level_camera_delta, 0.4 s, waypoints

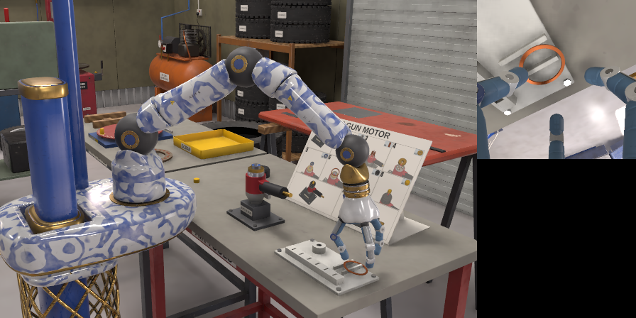R 295 582 1110, 15 98 -10, 89 -18 -42, 69, tips 0 -43 146, 37 21 146, -37 21 146. Base. Camera 637, 0 30 95, 100 0 0

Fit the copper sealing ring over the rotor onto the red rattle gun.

R504501501501497496501t500500500i500500500m500500500 B500500500
